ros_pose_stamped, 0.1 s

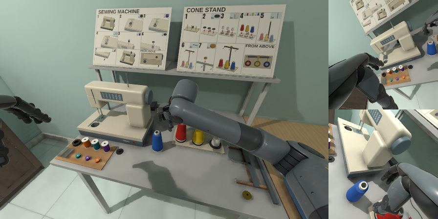R 587 -37 150, 0 -1 -100, 92 39 -1, 62, tips 16 7 123, 27 86 125, 6 86 124, -13 40 67. L 359 299 319, 6 -4 -100, -100 -7 -5, 96, tips 17 13 122, 29 -106 123, 6 -107 125, -18 -107 121. Base. Head -3 34. Camera 139 -5 528, 83 -4 -56, -5 -100 0
right_pose: {position: {x: 0.5865, y: -0.0368, z: 0.1496}, orientation: {x: 0.551, y: 0.835, z: -0.006, w: 0.002}}
right_gripper: {position: 0.0620}
right_thumb: {thumb_x: 0.0164, thumb_y: 0.0071, thumb_z: 0.1232}
right_index: {index_x: 0.0271, index_y: 0.0857, index_z: 0.1245}
right_middle: {middle_x: 0.0056, middle_y: 0.0855, middle_z: 0.1241}
right_ring: {ring_x: -0.0131, ring_y: 0.0403, ring_z: 0.0665}
left_pose: {position: {x: 0.3595, y: 0.2993, z: 0.3186}, orientation: {x: -0.732, y: 0.680, z: -0.035, w: 0.003}}
left_gripper: {position: 0.0960}
left_thumb: {thumb_x: 0.0168, thumb_y: 0.0127, thumb_z: 0.1220}
left_index: {index_x: 0.0291, index_y: -0.1060, index_z: 0.1235}
left_middle: {middle_x: 0.0056, middle_y: -0.1069, middle_z: 0.1246}
left_ring: {ring_x: -0.0180, ring_y: -0.1070, ring_z: 0.1210}
base: {forward: 0.0000, left: 0.0000, turn_left: 0.000}
head: {pan: -0.054, tilt: 0.593}

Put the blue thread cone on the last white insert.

right_pose: {position: {x: 0.5737, y: -0.0016, z: 0.1428}, orientation: {x: 0.520, y: 0.854, z: -0.005, w: 0.002}}
right_thumb: {thumb_x: 0.0166, thumb_y: 0.0069, thumb_z: 0.1232}
right_index: {index_x: 0.0271, index_y: 0.0856, index_z: 0.1245}
right_middle: {middle_x: 0.0056, middle_y: 0.0853, middle_z: 0.1242}
right_ring: {ring_x: -0.0132, ring_y: 0.0403, ring_z: 0.0667}
left_pose: {position: {x: 0.3593, y: 0.2993, z: 0.3186}, orientation: {x: -0.732, y: 0.681, z: -0.035, w: 0.003}}
